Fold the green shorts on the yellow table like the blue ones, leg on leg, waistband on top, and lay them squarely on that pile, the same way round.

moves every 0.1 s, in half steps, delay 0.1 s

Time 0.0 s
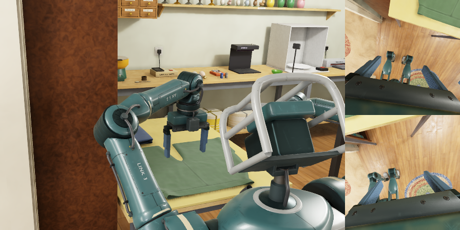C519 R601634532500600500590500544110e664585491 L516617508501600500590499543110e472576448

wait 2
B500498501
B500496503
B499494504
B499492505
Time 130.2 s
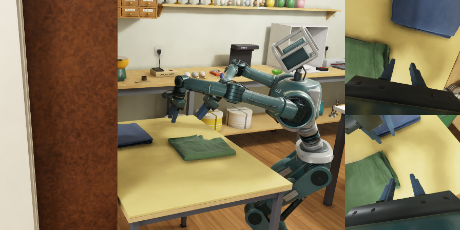C519 R541660722443582500487491599043e598604793 L506661712480597510464483592043e574607657

R530502500493528490500 L506502504499504498500
R534502498493528490500 L506502504499504498500
R535502496493530490500 L507500506499504498500
R536502497493534490500 L508502503499506498500
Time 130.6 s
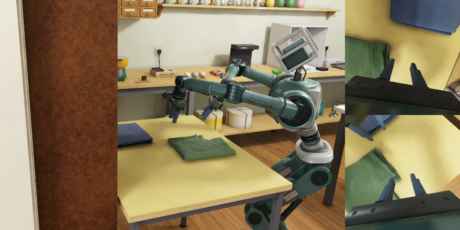C519 R548660722450586507507495600043e598604790 L507661712482598511467484593043e574607657

R536502497493536490500 L509502505499506498500
R538504497493534488503 L508502503501504497500
R536504497493534488500 L507502506501504497500
R536502497493536488500 L506502504499506498500
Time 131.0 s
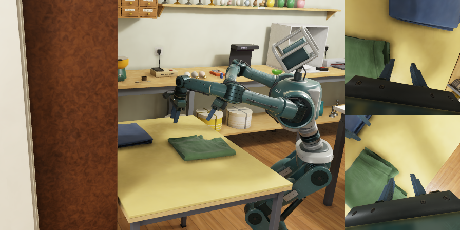C519 R556661721460591514531499595043e597603786 L509662713483598511470484594043e574607657

R533502496493536490500 L509502505499506498500
R531502495492536491500 L508502503500504500503
R531504495490536491500 L506502504500504500500
R531502495488536492500 L506502504499506498500
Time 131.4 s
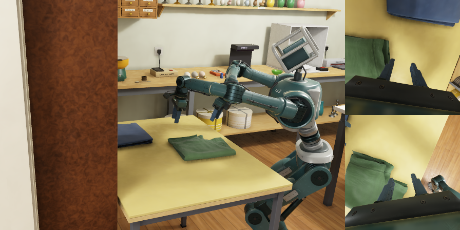C519 R563661720471594518555501583046e597604784 L510662714484598512474484595046e574608657

R529502496488536492500 L509502505
R525502498490536491500 L508502503499504498500
R524502496490536491503 L508500503501506497500
R524502494490536491500 L507502506501506497500
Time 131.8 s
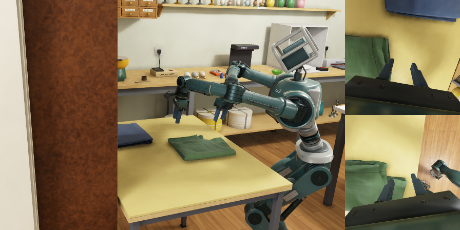C519 R569662720481597516576504565046e596605784 L512662715486598512477485596046e574608657

R522504495490536491500 L507502506499504498500
R520504496490536491500 L507502506499504498500
R518502496488536492500 L508500503500506500500
R515502495488536492500 L508502503502506499503
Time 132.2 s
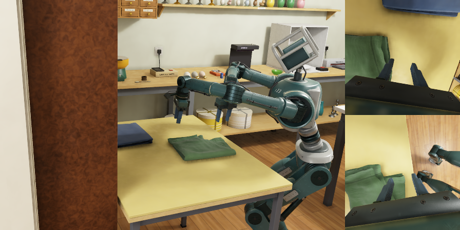C519 R573662718491599512590503543049e596607785 L513663716488599512480486597046e574608657

R515502495490536491500 L506502504501504497500
R514502496490534491500 L507502506499504498500
R510502498490534498500 L509502505499506498500
R507502497491536504503 L509500505499506498500
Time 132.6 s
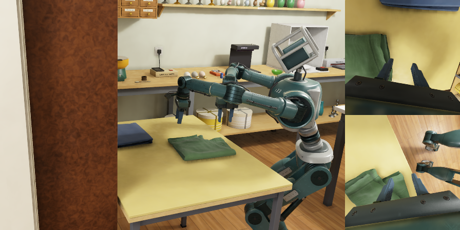C519 R576663718499600505598500518049e596608787 L515663717489599513484486598049e574608657

R505502496491536508500 L508502503499504498500
R503502497491536508500 L508502503499504498500
R502502499491534508500 L508502503501506497500
R499502498492534508500 L506502504501506497503
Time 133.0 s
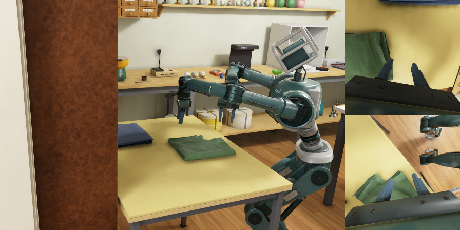C519 R577663717494600499599506491052e596608791 L517663718491599513487486598049e574608657

R499502498492536508500 L506502504500504500500
R497502499491536508500 L507502506500504500500
R496502500491536508500e507484510 L508500503499506498500
R496502500492536508500 L508502503
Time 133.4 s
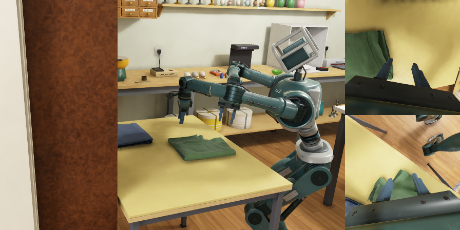C519 R577664717487599495593511465052e597607793 L518664719493599514491486599052e574608656

R496502500493534509500 L508502503499504498500
R496502500491534508500 L509502505501506497500
R496500500491536508500 L507502506501506497500
R494500501494536507503 L506502504500504500500
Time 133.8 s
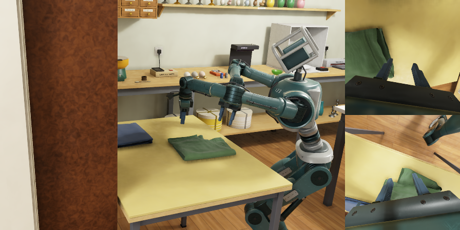C519 R576664717479598493580513442052e598604794 L520664719495599514495486599052e574609657

R495502502497536503500 L509502505500504500500
R495504502498536501500 L508500503499506498500
R496502502500536500500 L506500504
R496500502500536500500 L507502506501504497503
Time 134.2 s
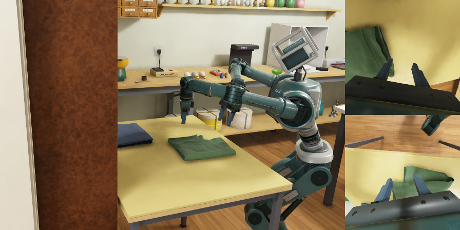C519 R575664717476597497562513422055e598603793 L521664720496599513498487599052e574609657

R495500504500536500500 L509502505501506497500
R495502504500534500500 L508502503499506498500
R495502502500532500500 L508502503499504498500
R496502502500530500500 L506502504499504498500
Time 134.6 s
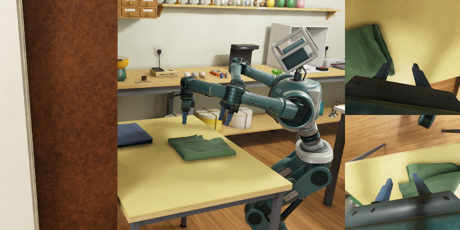C519 R574665718476597503540513409055e598602790 L523665721498599514501486599055e574609657

R497502503500528500500 L506502504500504500500
R497500503500528500500 L506502504500504500500
R496500502502526499500 L505500502499504498500
R496500502502522499500 L505500502501504497500
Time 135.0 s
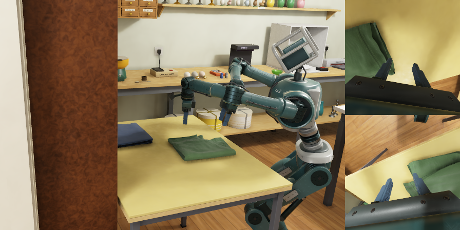C519 R573665718477597508520513403055e598601788 L524665722499599513504487599055e574609657

R496502502500520500500 L503502503
R498502501500520500500 L503502501500502500500
R498500501500518500500 L503502501
R498500501500514500500 L503500501500502500500
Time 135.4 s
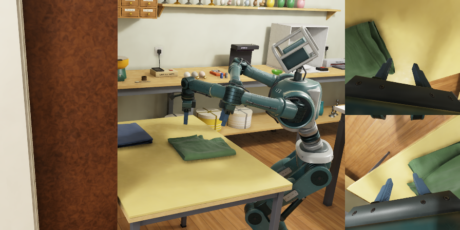C519 R572665718479597512505514401055e598601785 L525665722500599514506486599055e574610657

R499500503500512500500 L503500501500502500500
R499500503500512500500 L503500501499502498500
R498500501501510502500 L503500501
R498500501501506502500 L501500502500502500500
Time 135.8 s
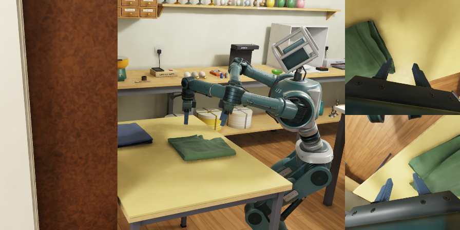C519 R572665719480597514496514401055e598601784 L526665723501599513507487599055e574610657

R500500500500504500500
R500500500 L500500500
R499500498500502500500
hold
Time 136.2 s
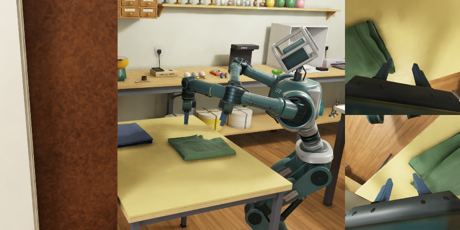C519 R572665719480597515493514401055e598600784 L526665723501599513508487599055e574610657

R500500500
hold
B500500501
B501501508
B503502521
B505504537
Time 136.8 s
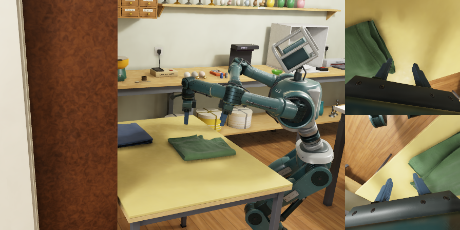C519 R572665718480597515493514401055e597600783 L526665722500599513507487599055e574610656

B507505551
B509506562
B510506569
B510507573
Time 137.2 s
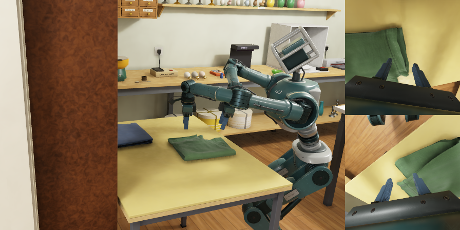C519 R570665703478597512507514401055e586600771 L524665700499599513493487599055e581610642

B510507573
B510506569
B509505562
B507505552
